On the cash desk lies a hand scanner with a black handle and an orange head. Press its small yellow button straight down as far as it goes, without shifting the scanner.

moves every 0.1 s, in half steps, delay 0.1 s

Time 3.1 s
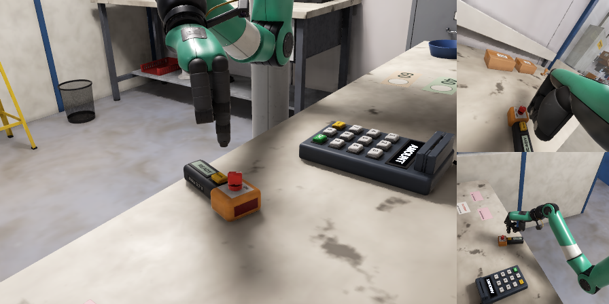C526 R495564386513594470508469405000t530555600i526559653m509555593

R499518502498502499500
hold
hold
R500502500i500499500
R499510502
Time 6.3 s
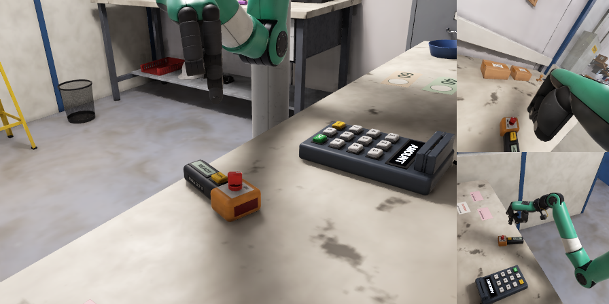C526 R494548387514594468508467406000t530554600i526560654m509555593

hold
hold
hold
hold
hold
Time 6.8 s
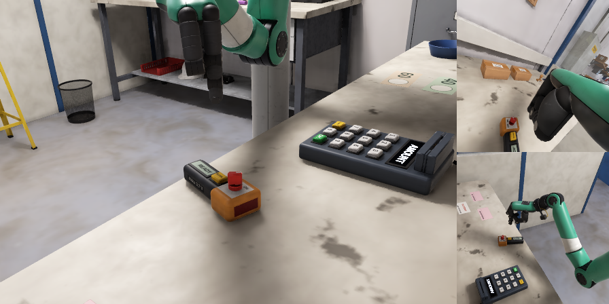C526 R494548387514594468508467406000t530554600i526560654m509555593

hold
hold
hold
hold
hold
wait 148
done
